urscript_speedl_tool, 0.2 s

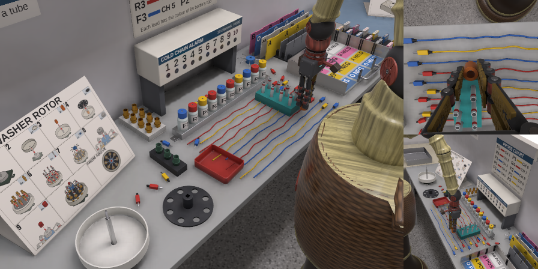R 365 789 1099, 1 100 1, -68 2 -73, 25. Base. Camera 871, 0 65 76, 100 0 0

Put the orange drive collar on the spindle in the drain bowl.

speedl(in_tool([-0.021, 0.253, -0.116, 0.00, 0.00, 0.00]), a=5)
rq_move(222)
set_base([0.000, 0.000, 0.00])
